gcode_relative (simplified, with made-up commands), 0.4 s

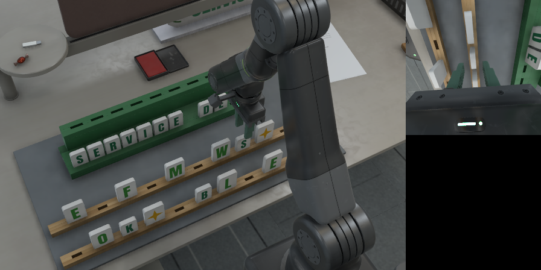R 482 -49 113, 0 0 -100, 100 1 0, 36. Base. Camera -279 451 1223, 56 -28 -78, -45 -89 0

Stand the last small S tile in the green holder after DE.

G91 G1 X-0.1 Y0.3 Z-46.0
